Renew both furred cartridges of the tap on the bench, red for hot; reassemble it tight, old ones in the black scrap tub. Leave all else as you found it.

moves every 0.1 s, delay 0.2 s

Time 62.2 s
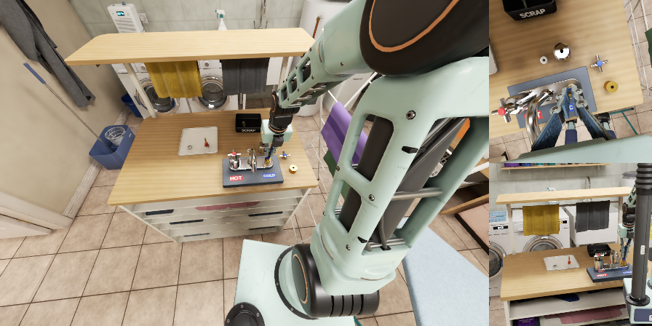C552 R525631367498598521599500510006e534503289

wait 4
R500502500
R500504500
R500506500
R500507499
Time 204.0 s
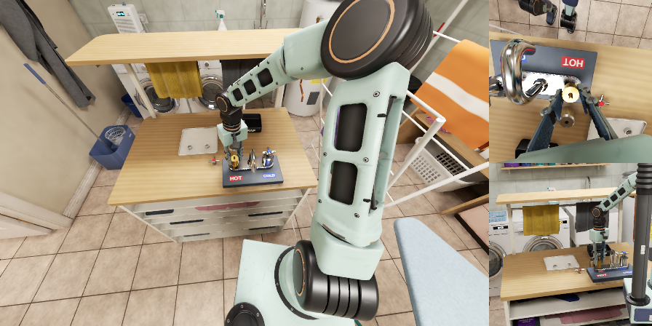C552 R487637363500600500411500454035e538516313

hold
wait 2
R500501500500525500500
R500502500500550500500
R500503500500558499500
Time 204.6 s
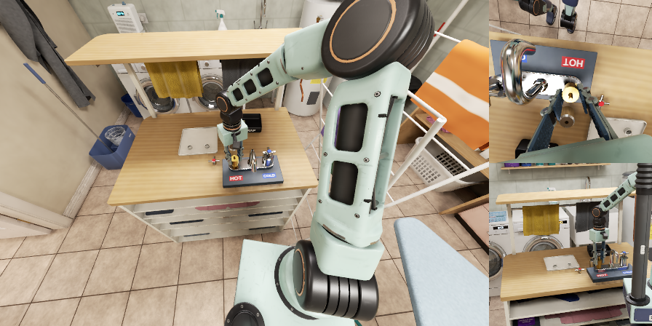C552 R487637363500600500411500454035e538516312

R500503500500559500500
R500503500500560500500
R500503500500560500500
R500502500500559500500
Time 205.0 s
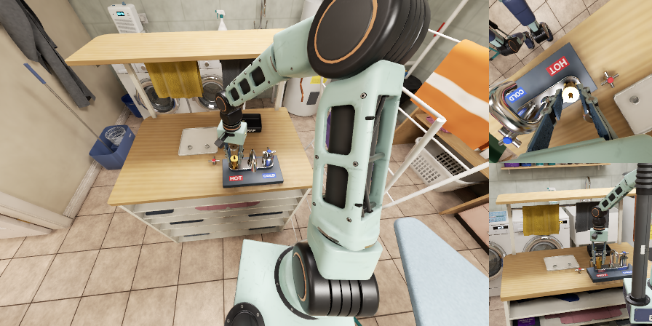C552 R487637363500600500402500522035e532514309

R501502500500560500500
R501502500500559500500
R501502500500560500500
R501502500500560500500
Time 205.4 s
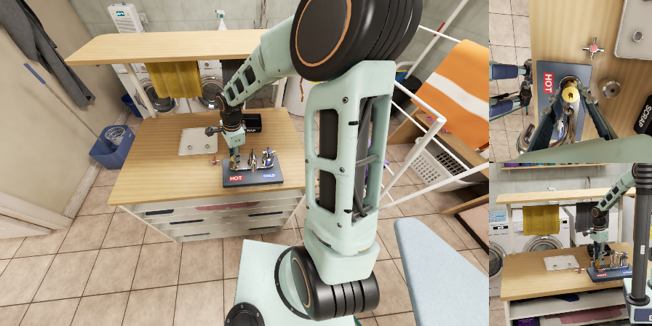C552 R487637363500600500467500594035e525512306

R501502499500560500500
R501502499500560500500
R501502499499560500500
R501502499499560500500
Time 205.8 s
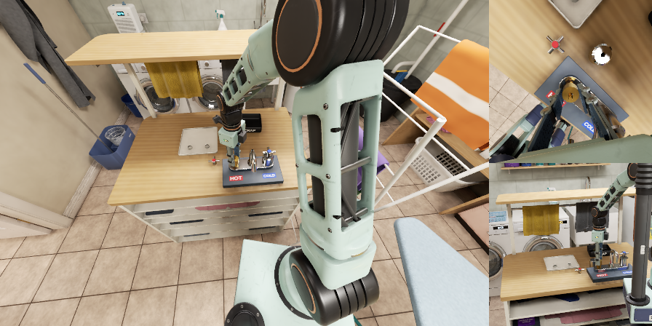C552 R487637363500600501553500585035e520511303

R501502499500559500500
R500502499500560500500e482502494
R500502499500561500500
R500502499500559500500
